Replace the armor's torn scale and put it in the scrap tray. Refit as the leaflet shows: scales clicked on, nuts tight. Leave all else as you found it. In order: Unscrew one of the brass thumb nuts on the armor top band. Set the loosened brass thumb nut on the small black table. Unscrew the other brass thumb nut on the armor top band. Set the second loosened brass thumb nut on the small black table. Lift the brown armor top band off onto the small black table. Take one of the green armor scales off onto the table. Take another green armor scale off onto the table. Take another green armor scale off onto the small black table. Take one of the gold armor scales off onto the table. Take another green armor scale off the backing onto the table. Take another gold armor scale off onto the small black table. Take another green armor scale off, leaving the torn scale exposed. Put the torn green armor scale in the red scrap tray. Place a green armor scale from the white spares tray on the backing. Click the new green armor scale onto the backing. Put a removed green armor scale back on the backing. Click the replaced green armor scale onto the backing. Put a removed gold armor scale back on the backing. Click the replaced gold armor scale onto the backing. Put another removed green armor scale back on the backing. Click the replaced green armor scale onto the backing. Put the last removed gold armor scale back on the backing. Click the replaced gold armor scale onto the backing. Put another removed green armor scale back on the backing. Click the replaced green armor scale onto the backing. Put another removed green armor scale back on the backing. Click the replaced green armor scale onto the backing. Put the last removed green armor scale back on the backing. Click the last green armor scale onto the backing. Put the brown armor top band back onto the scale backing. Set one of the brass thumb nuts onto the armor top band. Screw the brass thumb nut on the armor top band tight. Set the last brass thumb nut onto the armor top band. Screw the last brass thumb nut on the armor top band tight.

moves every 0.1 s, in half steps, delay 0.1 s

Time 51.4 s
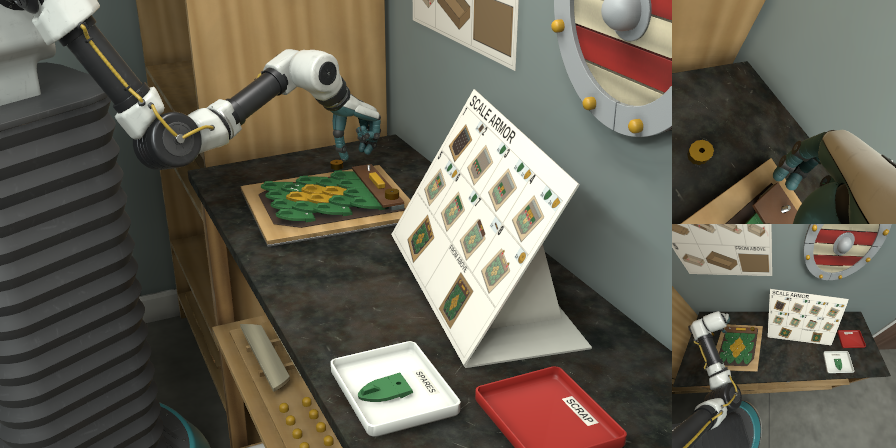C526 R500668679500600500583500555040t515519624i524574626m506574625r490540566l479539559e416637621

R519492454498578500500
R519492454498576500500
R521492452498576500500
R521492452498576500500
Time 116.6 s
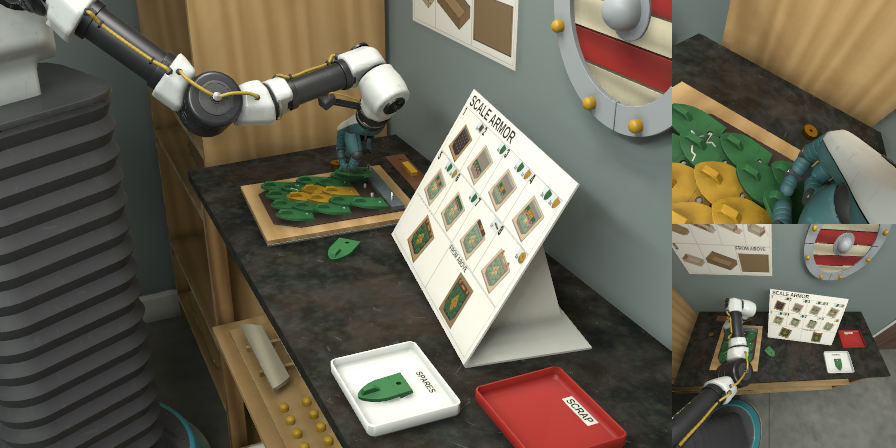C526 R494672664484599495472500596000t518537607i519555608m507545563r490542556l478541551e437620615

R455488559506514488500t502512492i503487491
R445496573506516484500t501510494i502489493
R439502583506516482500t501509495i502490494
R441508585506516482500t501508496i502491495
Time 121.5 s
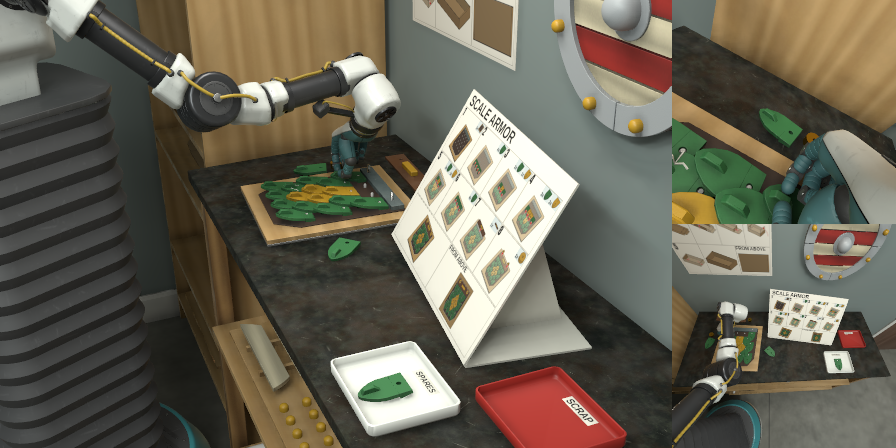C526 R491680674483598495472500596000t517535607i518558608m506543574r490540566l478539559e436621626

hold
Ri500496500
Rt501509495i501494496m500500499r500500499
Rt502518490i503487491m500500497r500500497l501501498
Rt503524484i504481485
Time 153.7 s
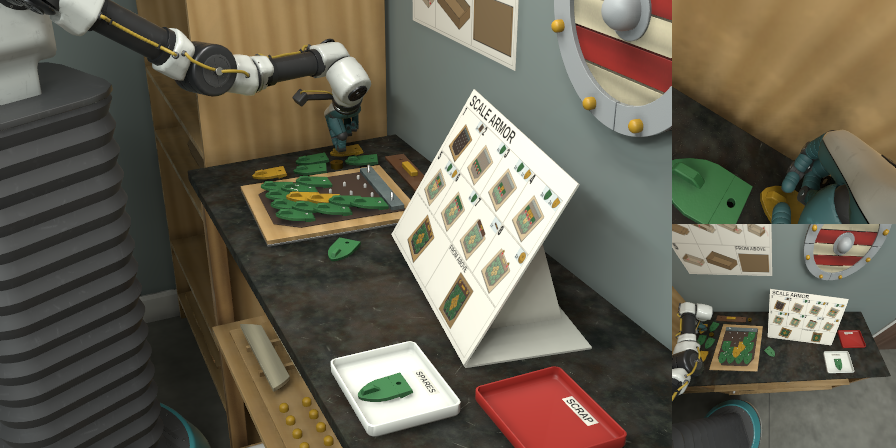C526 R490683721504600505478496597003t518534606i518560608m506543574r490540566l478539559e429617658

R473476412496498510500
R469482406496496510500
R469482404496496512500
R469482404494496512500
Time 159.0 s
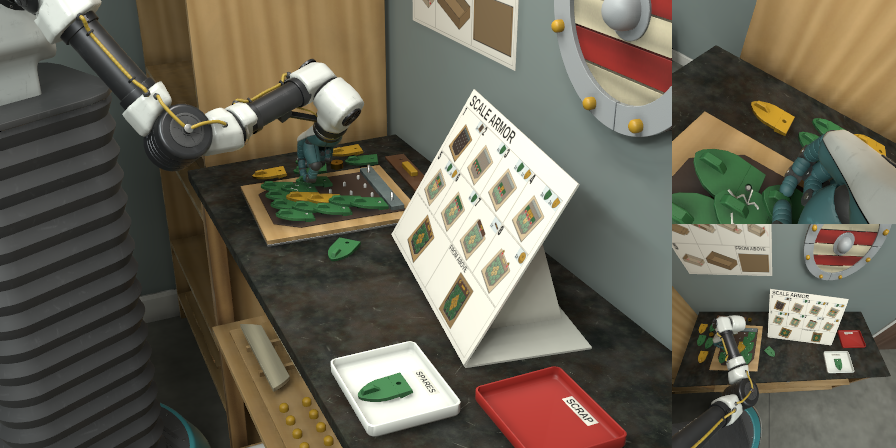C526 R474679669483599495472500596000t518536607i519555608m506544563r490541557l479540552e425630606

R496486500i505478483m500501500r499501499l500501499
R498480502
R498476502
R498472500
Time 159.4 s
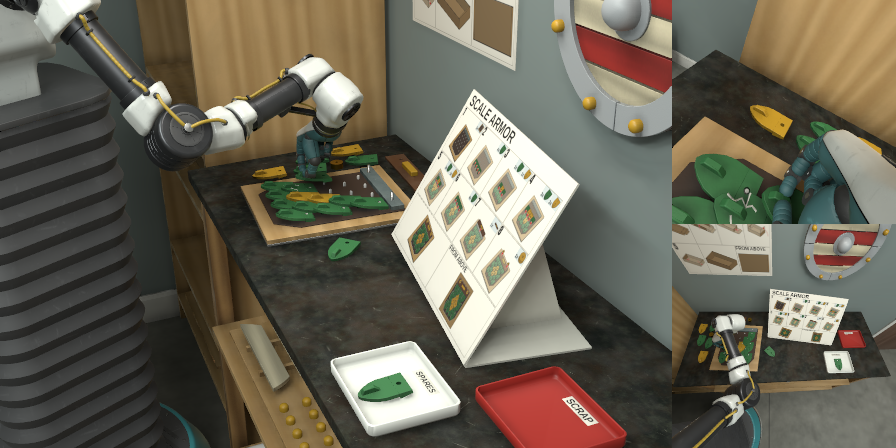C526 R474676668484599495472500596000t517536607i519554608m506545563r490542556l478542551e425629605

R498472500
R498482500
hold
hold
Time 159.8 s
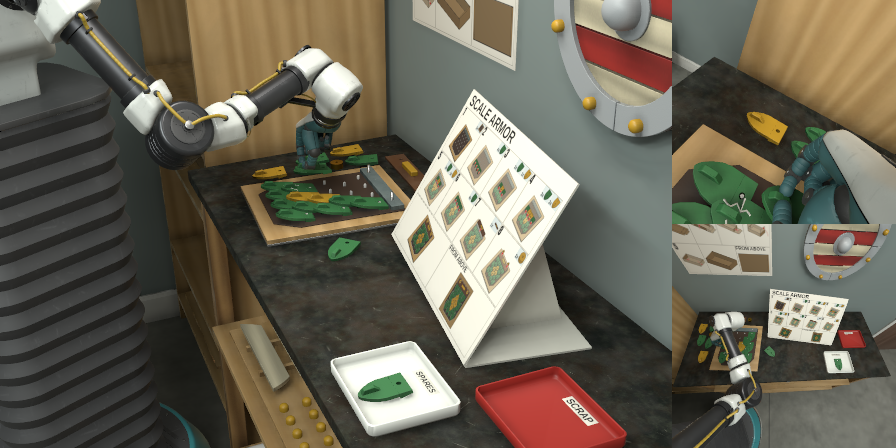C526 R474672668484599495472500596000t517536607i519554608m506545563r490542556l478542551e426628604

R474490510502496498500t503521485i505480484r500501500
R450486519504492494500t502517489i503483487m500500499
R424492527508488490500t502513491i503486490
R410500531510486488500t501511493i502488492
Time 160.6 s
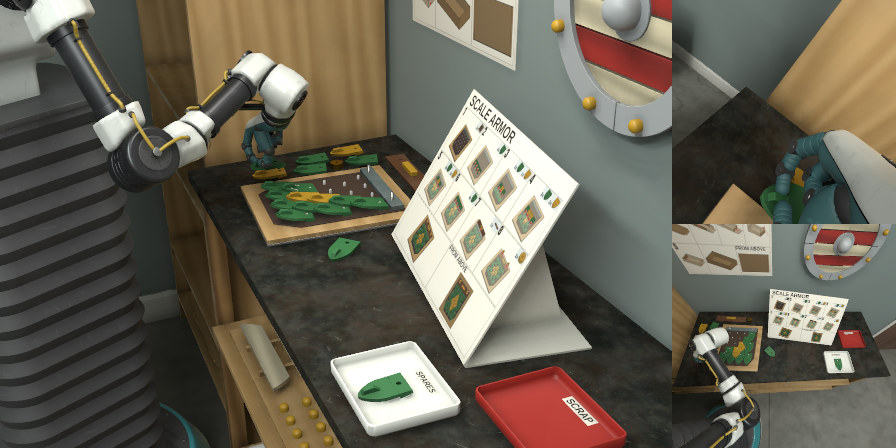C526 R449675678495600503458495591000t517536606i521554608m506545562r490543556l478542551e411636600

R414536531512486492500t502506497i501493496
R424538527510488492500i500494496
R448536519506492494500
R474530512t501505498i500495497
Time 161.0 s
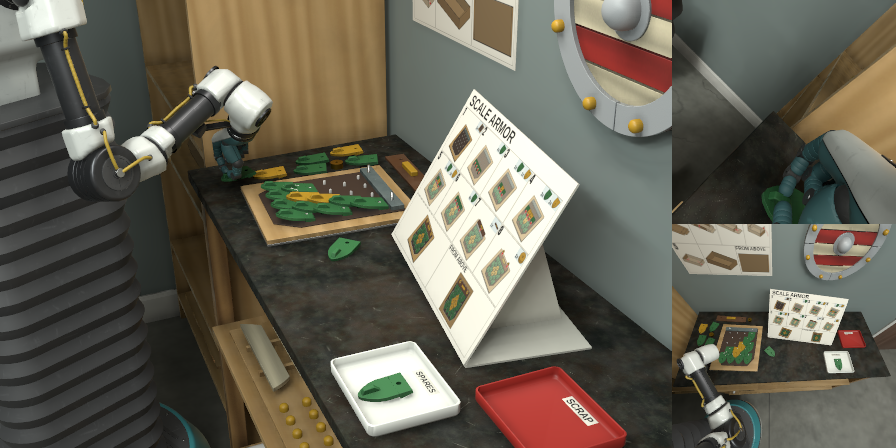C526 R432683684500599511449491586000t517535606i519554608m506545562r490543556l478542551e392644606

R492516504500498500500t500502499i501498499
Rt500499500i501501500
Rt500497500i501503500
Rt500497500
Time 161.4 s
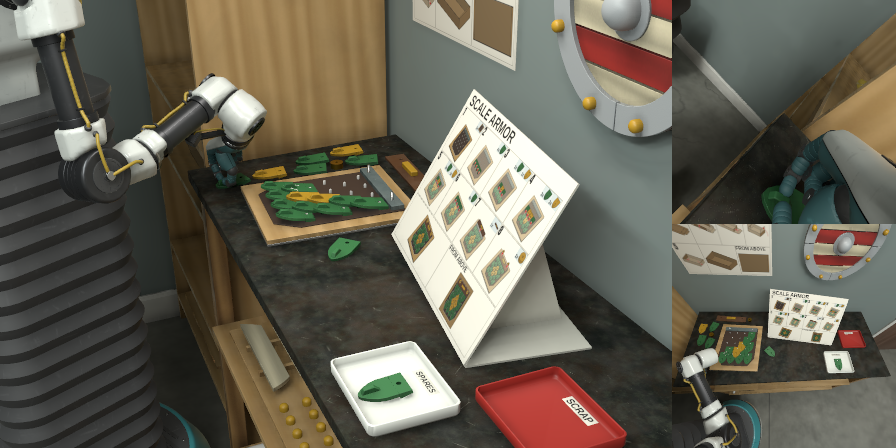C526 R431686684500599511448491585001t517534606i520555608m506545562r490543556l478542551e387646608

Ri500502500
hold
Rt500501500i500503500m500499502r500499502l500499501
Rt500502500i499503500m500499505
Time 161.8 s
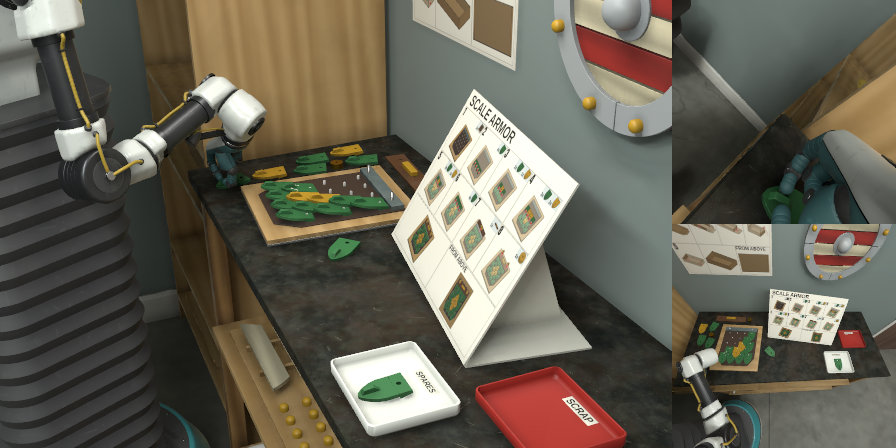C526 R430686684500599511448491585004t517532606i520558608m506545562r490543556l478541551e387646608

Rm500499506r500498506l501498505
Rm500500506r500499504l501499503
Ri499500500m500500506l501499506
Rm500500506r500500502
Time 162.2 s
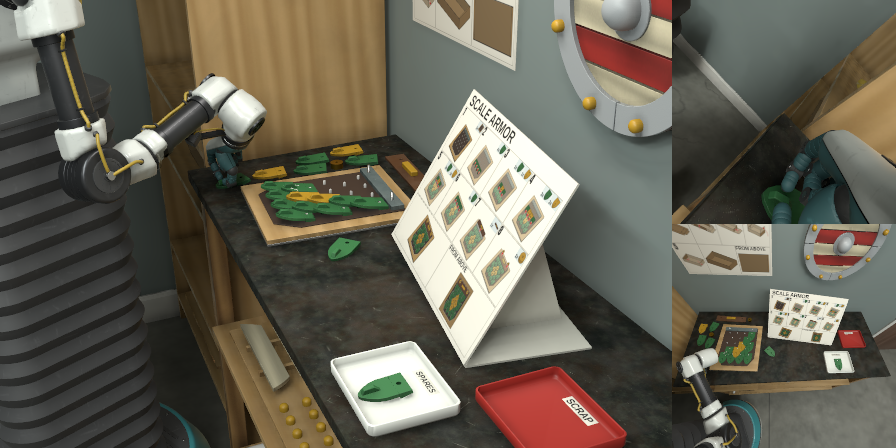C526 R431686684500599511448491585003t517534606i519560608m506544569r490541561l478540555e387646608

Rr500500502
R500498504r500500502l500500502
Rr500500502
Rr500500502
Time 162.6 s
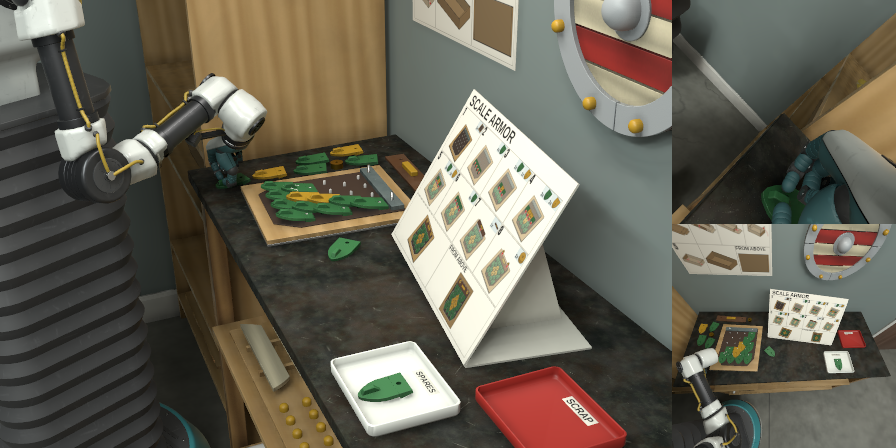C526 R431686685500599511448491585003t517534606i518560608m506544574r490541564l478539559e387646608

Rr500500502
hold
Rr500499501
R500490500
R504474498
R522462486496504502500
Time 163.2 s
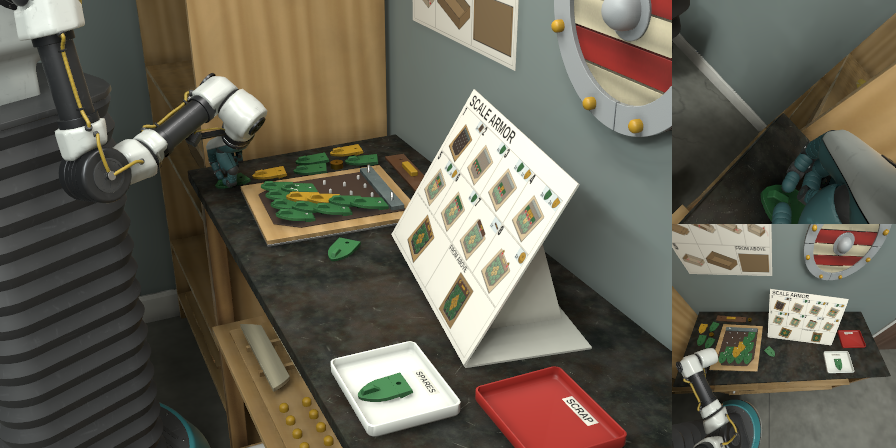C526 R431685684500599511448491585003t517534606i518560608m506544574r490540566l478539559e387646608

R546458473492510506500
R567460459490514508500
R577466453490516510500
R579474449490516512500
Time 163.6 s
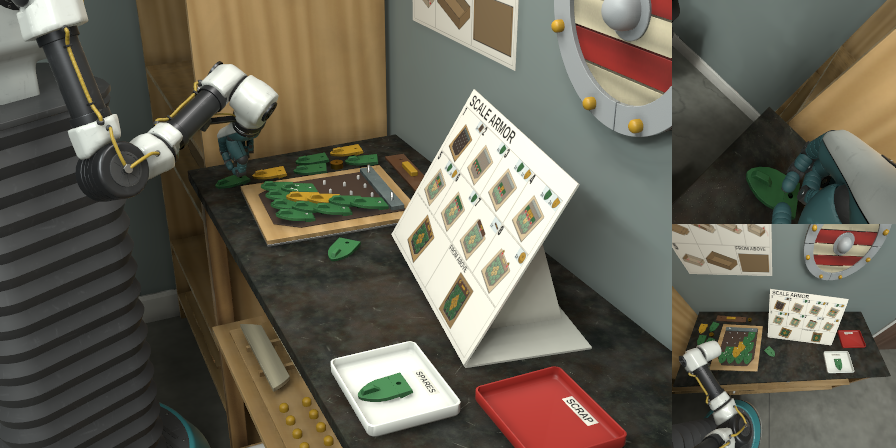C526 R441677678497600506454494589003t517534606i518560608m506544574r490540566l478539559e404638597

R581480451488516512500
R579488451488516512500
R579494451490516512500
R569502457492514510500
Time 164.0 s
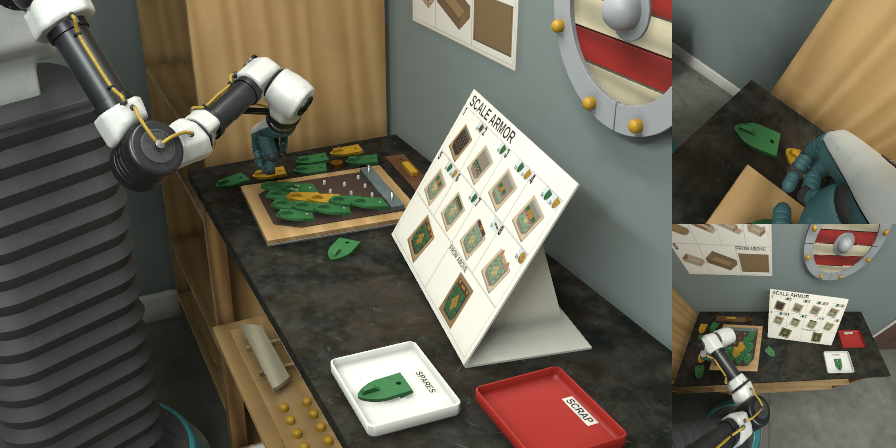C526 R455674668490599499464497593003t517534606i518560608m506544574r490540566l478539559e416630591

R552506467494510506500
R530506480496506504500
R512502490
hold
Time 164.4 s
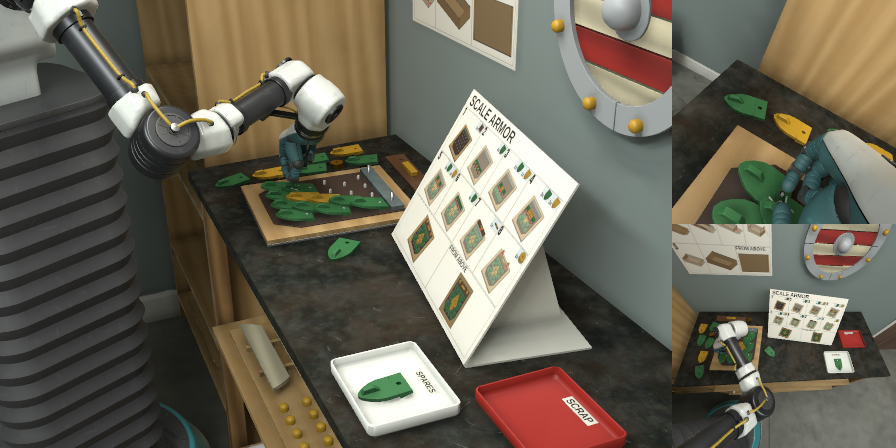C526 R467675661483599496472499596003t517534606i518560608m506544574r490540566l478539559e423625591

hold
hold
R498508502498500500500
R498516502
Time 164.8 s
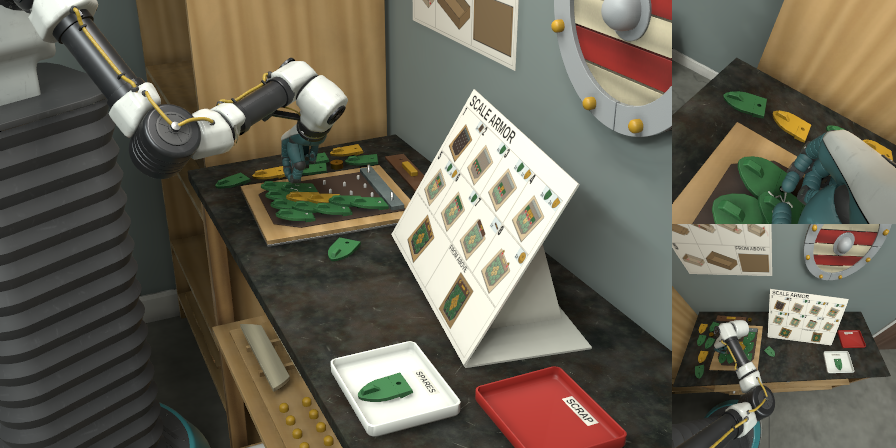C526 R467675660484599496472500596003t517534606i518560608m506544574r490540566l478539559e423625591

R498518502
R498516500
R498512500
R498506500
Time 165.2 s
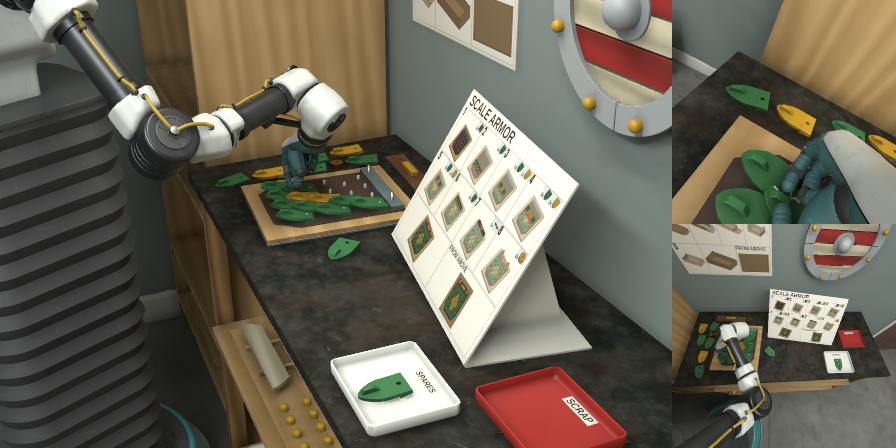C526 R467680660483598495472500596003t517534606i518560608m506544574r490540566l478539559e422627593

R498504500
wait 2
Rt500504500i500496501
hold
Rt500502501
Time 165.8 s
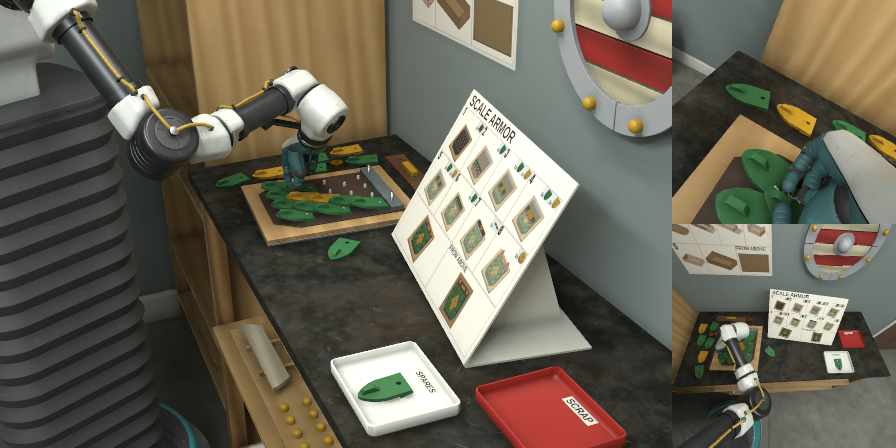C526 R467680661484599495472500596001t517535606i518558607m506544574r490540566l478539559e421627593

Rt500498500i500496501
Rt500498500i500495501
Ri501495500
R498504498i500499500
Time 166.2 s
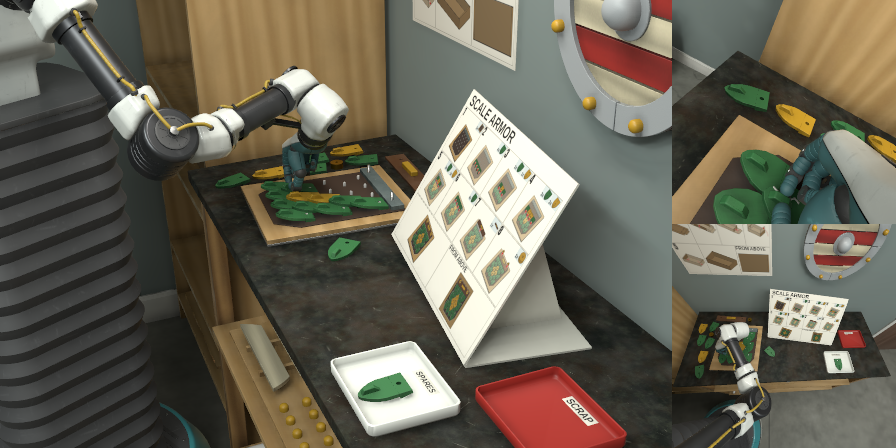C526 R467680661484599495472500596001t517533607i519554608m506544574r490540566l478539559e421627593

Rt501510495i502493495m500500499r500500499l501500499
Rt502519489i503486489m500500497r500500497l501500497
Rt503524485i504480485
Rm500500497r500500497
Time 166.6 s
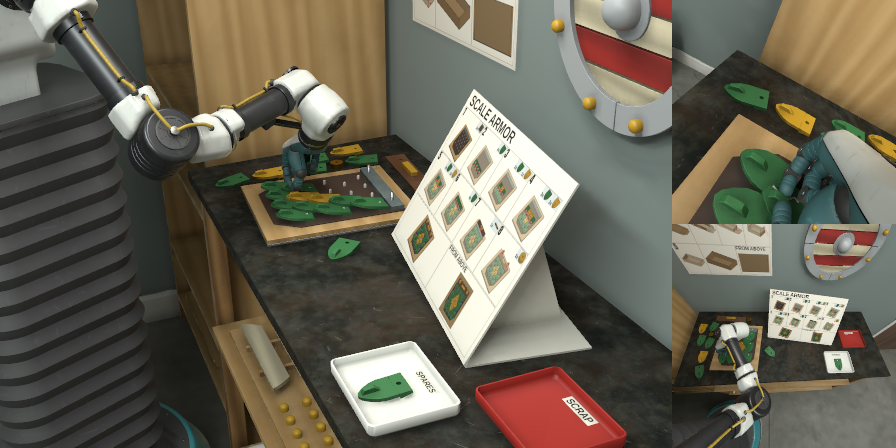C526 R467680661483599495472500596000t518535606i520554607m506544572r490540564l479539557e421628593

Ri504479485m500500497r500500497l501500498
R496500498m500500497l501501498
Rm500500497r500500497l500501498
R496498498m500500497r500501497l500500498
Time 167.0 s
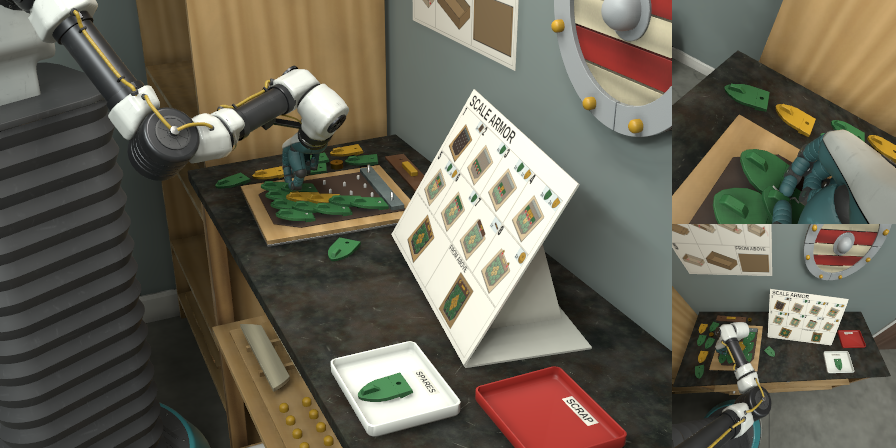C526 R467680661484599495472500596000t518536606i519554608m506544568r490540561l479540555e421627593

hold
R496496498i505479483m500500497r500501497l500501498
R496494498
R498492498
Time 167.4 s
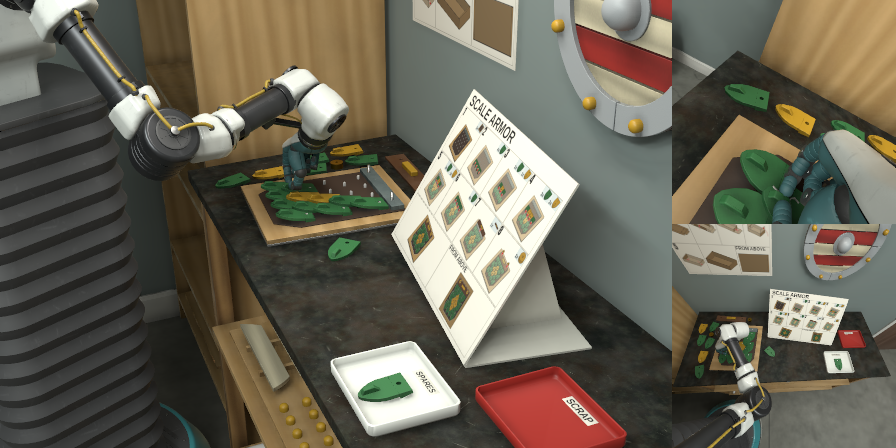C526 R467679661483598495472500596000t517536607i519554608m506544565r490541557l478541552e421627593

R498490498t504523484m500501498r500501499l500501499
R498488498
R496488500
R498486500t504522484r499501499
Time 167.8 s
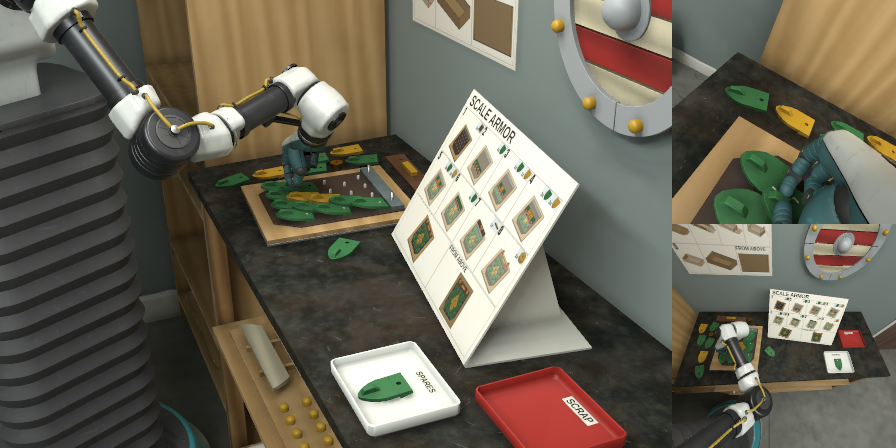C526 R467678660484599495472500596000t517536607i519554608m506545563r490542557l478542551e422627592

R498482502
R498478502
R496474502
R498472500
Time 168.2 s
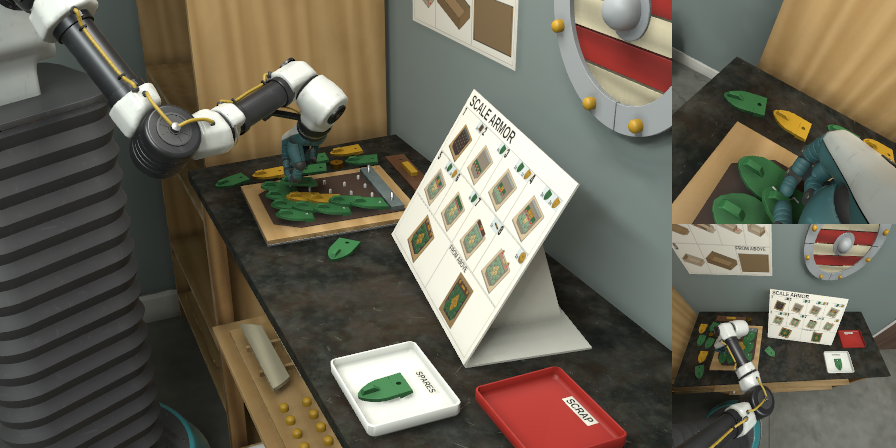C526 R467675660484599495472500596000t517536607i519554608m506545563r490542556l478542551e423626591

R498480500
hold
R498498502
hold
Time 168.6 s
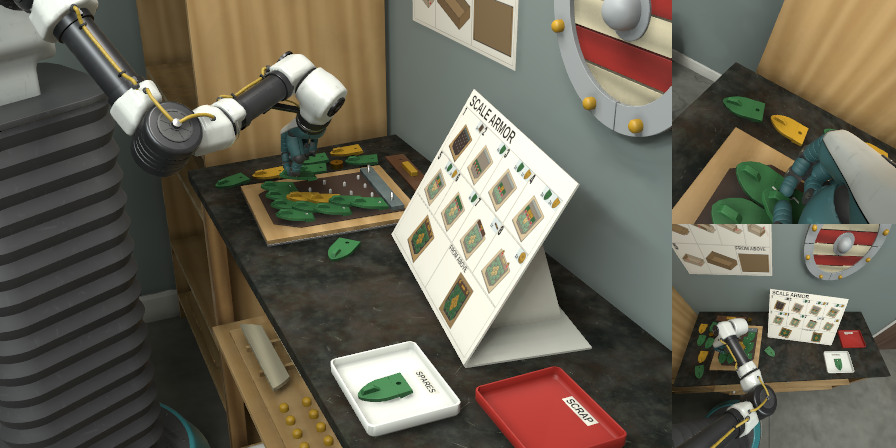C526 R467672660484599495472500596000t517536607i519554608m506545563r490542556l478542551e424624589

hold
R498482502t503519487i504482486r500501500
R498466502t503515491i503486490l500500499
R500448500t503512493i503488492
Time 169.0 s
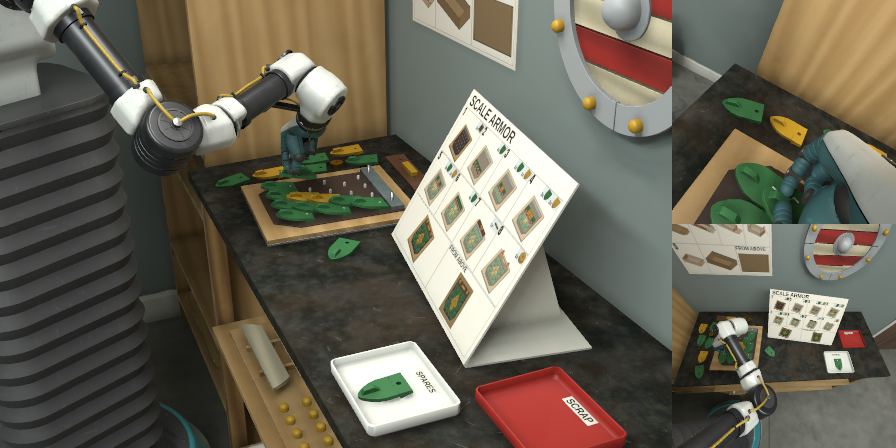C526 R467669660484598495472500596000t517536607i519555608m506545563r490543556l478542551e425622588

R498440500t502510494i502489493
R498438502t502509495i502491494
R496446502t501508496i502492495
R498464502t501507496
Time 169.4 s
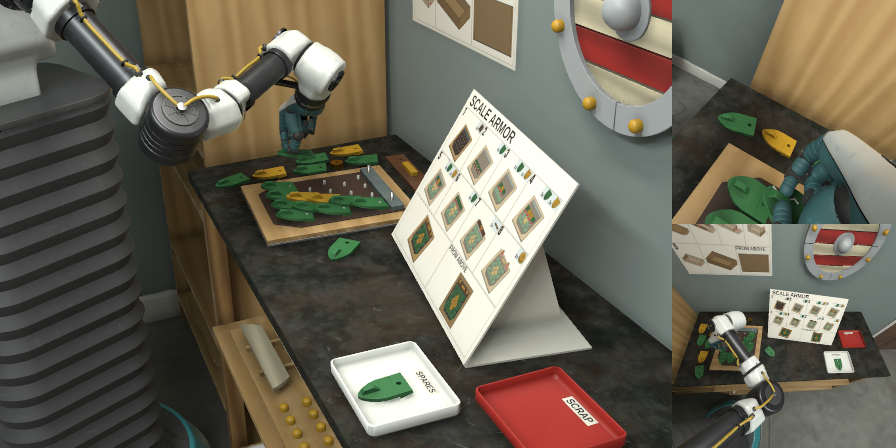C526 R467659660484599495472500596000t518536607i519554608m506545563r490543556l478542550e428617585

Ri501493495
Rt501506497i500493496
Ri500494496
hold
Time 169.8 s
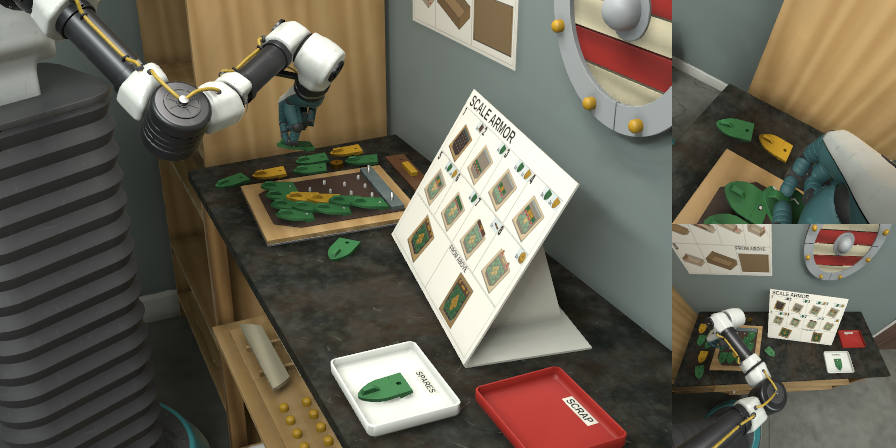C526 R467656660483598495472500596000t517535606i519554608m506545563r490543556l478542550e430614583

Rt501506497
B499497499
B498494498
B497490497
B495487496
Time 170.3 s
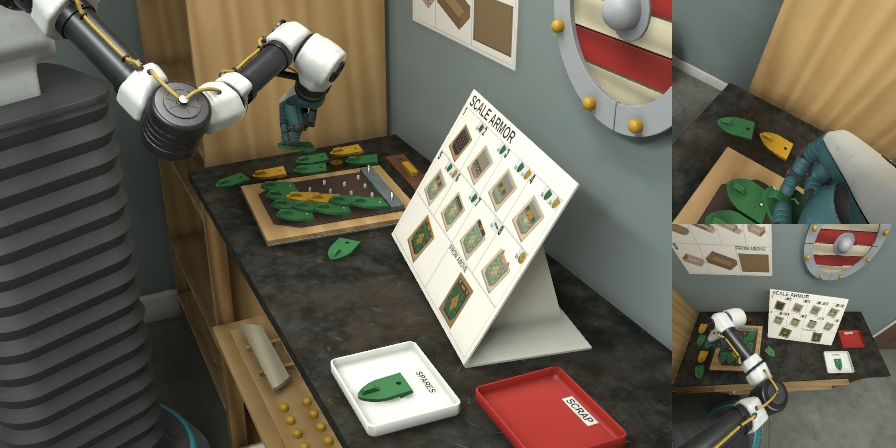C526 R468656658483598495472500596000t517535606i519554608m506545563r490543556l478542550e430614581

B494483495
B493480495
B492477494
B491474492
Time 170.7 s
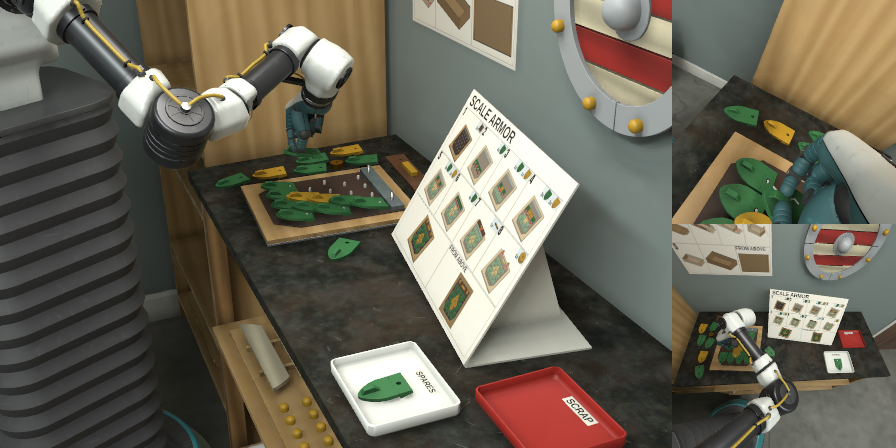C526 R471656650483598495473500596000t517535606i519554608m506545563r490543556l478542550e432614575

B491471491
B490469491
B488467491
B487464489
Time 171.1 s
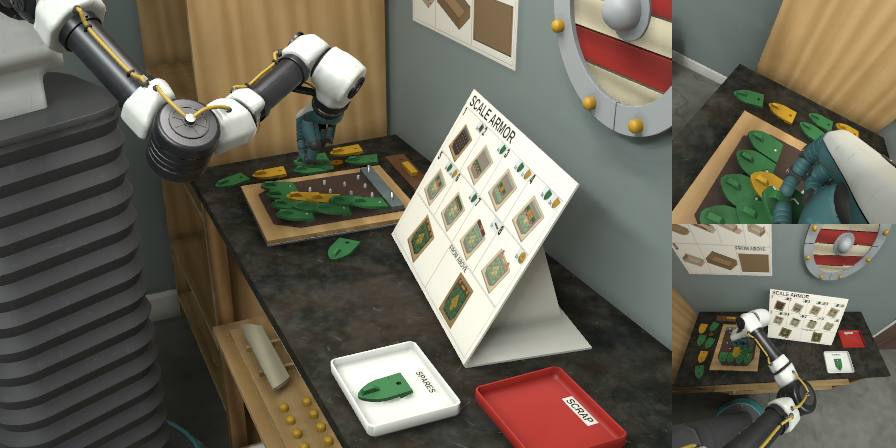C526 R477657635483598496476500597000t517535606i519554608m506545563r490543556l478542550e436614562

B487461489
B486460488
B486459488
B485458488
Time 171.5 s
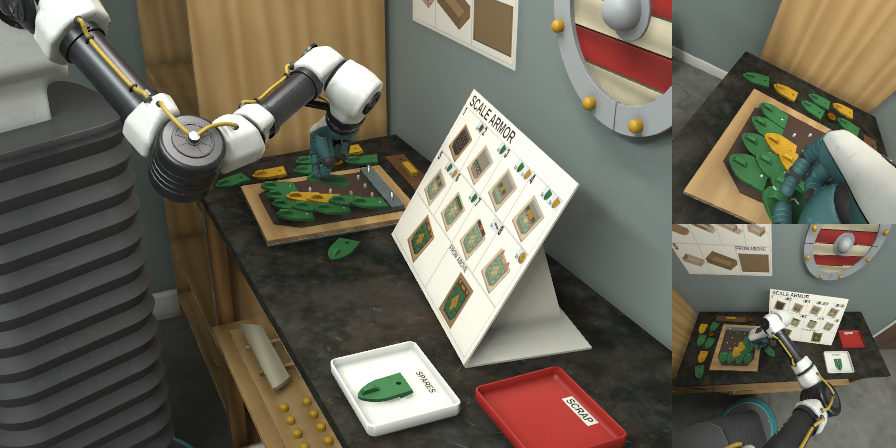C526 R484657615483598496479500598000t517535606i519554608m506545563r490543556l478542550e440614544

B485456487
B484456487
B484455487
B484455487
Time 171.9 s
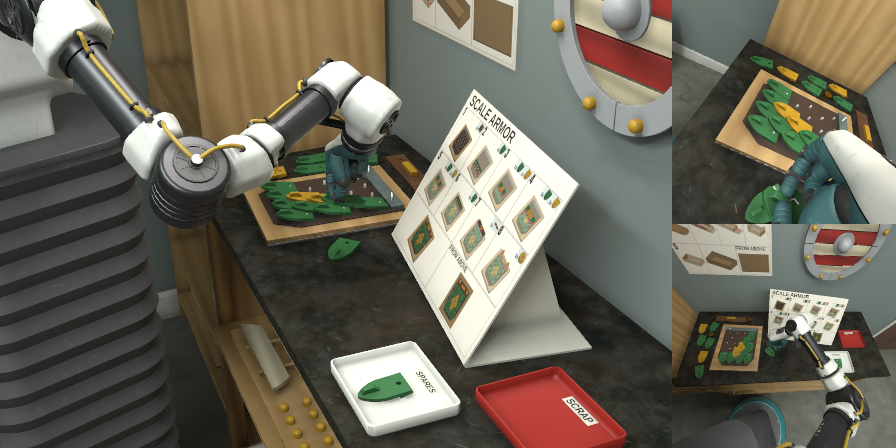C526 R491656593483598497483500598000t517535606i519554608m506545563r490543556l478542550e444614523

B484455487
B484455487
B485455487
B485456487
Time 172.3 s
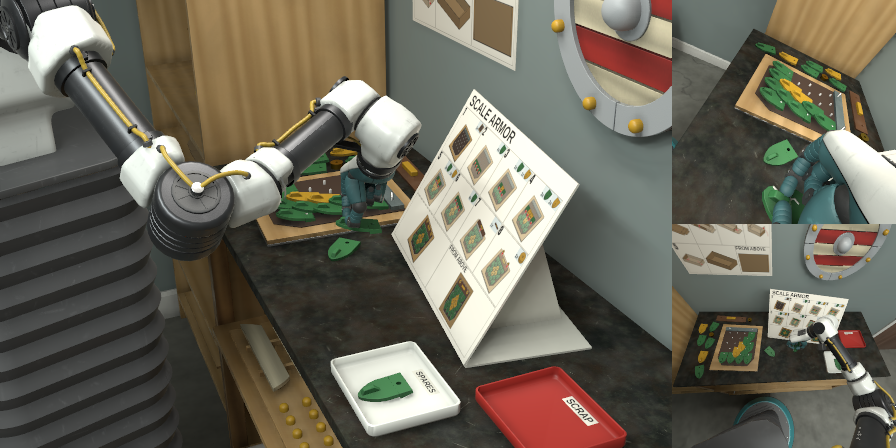C526 R497656566483598497487500599000t517535606i519554608m506545563r490543556l478542550e449614496

B485458487
B486459488
B486460488
B487463489
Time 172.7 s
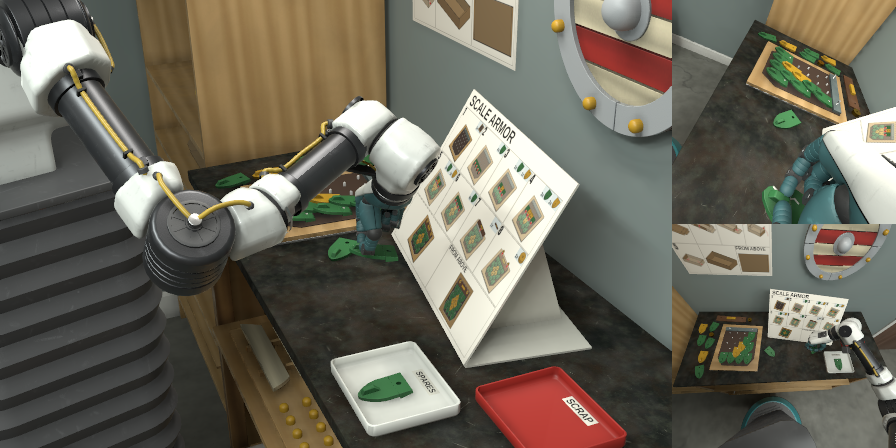C526 R502656547483599498490500599000t517535606i519554608m506545563r490543556l478542550e451614480

B488464490
B489466490
B489469491
B490472492
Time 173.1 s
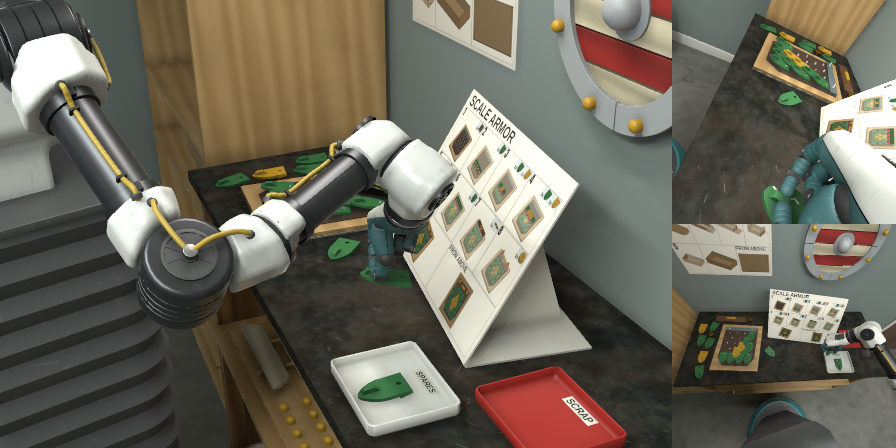C526 R505656528483598499493500600000t517535606i519554608m506545563r490543556l478542550e452614463

B491474493
B492477493
B493481494
B495484495
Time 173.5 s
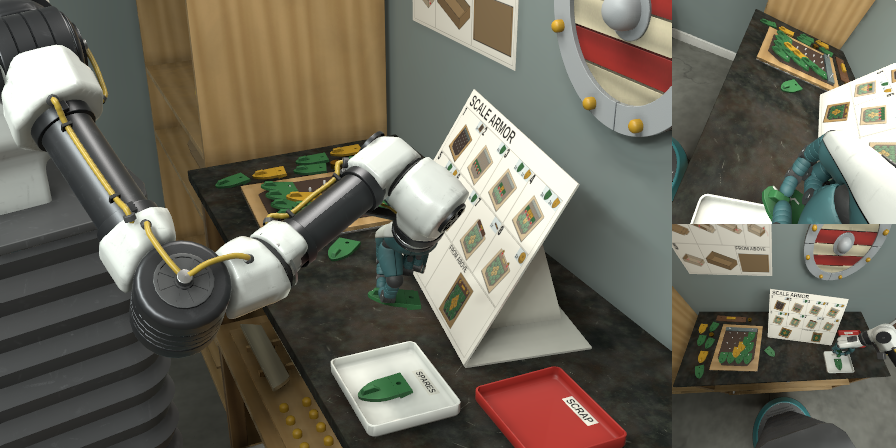C526 R507656514483598499495500600000t517535606i519554608m506545563r490543556l478542550e453614450

B496487496
B497490497
B498494499
hold
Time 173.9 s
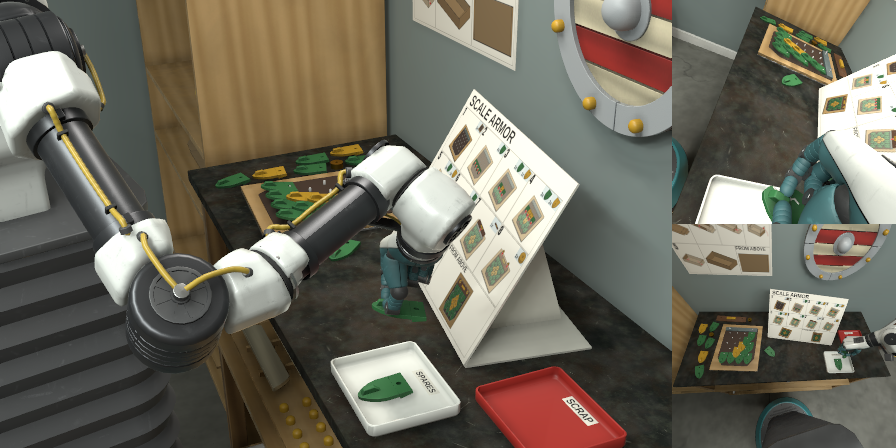C526 R509656508483598499496500600000t517535606i519554608m506545563r490543556l478542550e453614442

hold
hold
R521506493501506496500
R545518481501512494500
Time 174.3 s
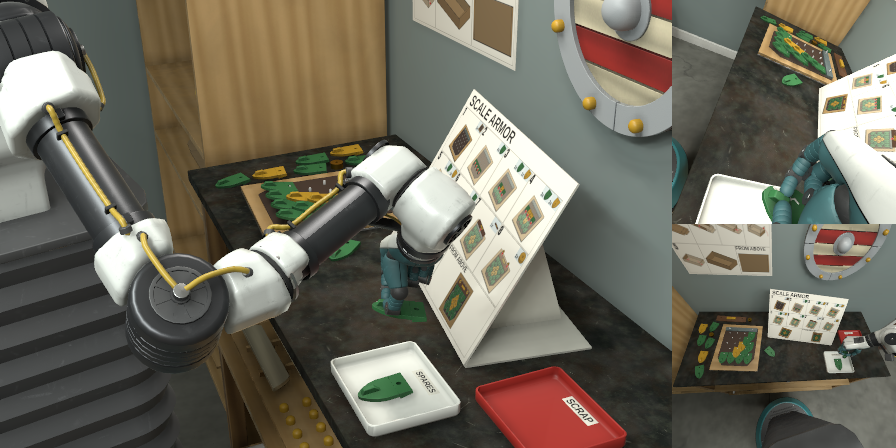C526 R510657508484599499497500600000t517535606i519554608m506545563r490543556l478542550e454614443

R569528471502518491500
R581532468501522487500
R589534467501524485500
R589534467501524485500
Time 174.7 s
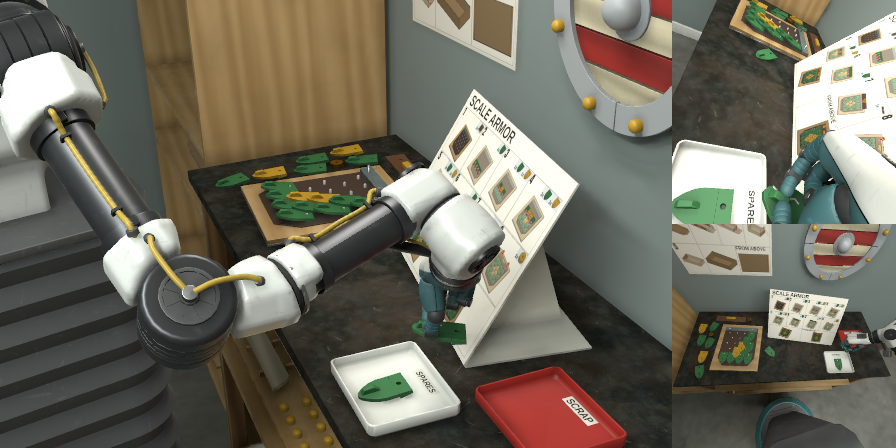C526 R526664501491600502512499599000t517535606i519554608m506545563r490543556l478542550e456617447

R591536466499524486500
R588534465498524484500
R586534465498524484500
R583532468496524484500
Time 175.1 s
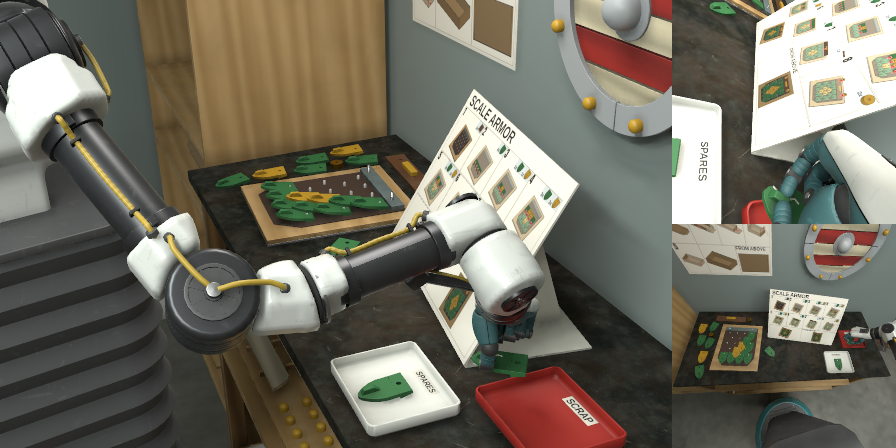C526 R545672494500600503528497596000t517535606i519554608m506545563r490543556l478542550e462619456

R568526476497520488500
R549516482498514490500
R526506490
hold
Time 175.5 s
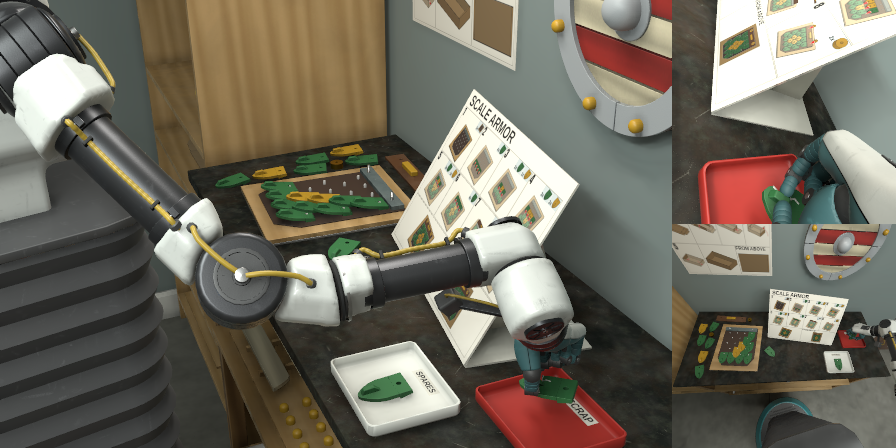C526 R556676489506600502537496593000t517535606i519554608m506545563r490543556l478542550e467618463

hold
hold
hold
hold
